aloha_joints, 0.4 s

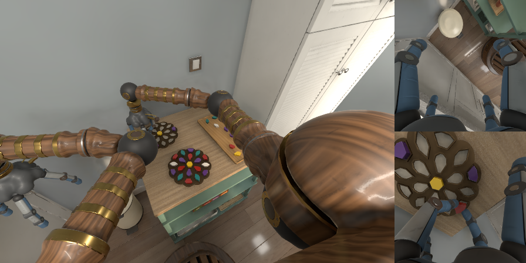R joints 27 76 -86 77 76 -91 -35, 787 -107 48, -1 0 -100, 9 100 0, 18, tips 0 -19 180, 140 0 163, 0 19 180, -139 0 163. L joints -45 79 87 116 -81 -97 20, 605 329 119, 0 0 -100, 0 -100 0, 195, tips 0 110 179, 110 0 179, 0 -110 179, -110 0 179. Torso joints 344. Base. Head -32 46. Camera 107 -43 709, 59 -37 -72, -53 -85 0
[-0.791, 1.382, 1.522, 2.026, -1.419, -1.693, 0.350, 1.00, 0.000, 0.110, 0.179, 0.110, 0.000, 0.179, 0.000, -0.110, 0.179, -0.110, 0.000, 0.179, 0.463, 1.328, -1.492, 1.348, 1.322, -1.594, -0.605, 0.09, 0.000, -0.019, 0.180, 0.140, 0.000, 0.163, 0.000, 0.019, 0.180, -0.139, 0.000, 0.163, 0.344, 0.000, 0.000, 0.000, -0.557, 0.802]

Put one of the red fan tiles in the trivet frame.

[-0.791, 1.383, 1.522, 2.026, -1.419, -1.694, 0.350, 1.00, 0.000, 0.110, 0.179, 0.110, 0.000, 0.179, 0.000, -0.110, 0.179, -0.110, 0.000, 0.179, 0.444, 1.325, -1.487, 1.330, 1.313, -1.585, -0.592, 0.02, 0.000, -0.017, 0.179, 0.143, 0.000, 0.160, 0.000, 0.015, 0.177, -0.139, 0.000, 0.162, 0.344, 0.000, 0.000, 0.000, -0.558, 0.802]
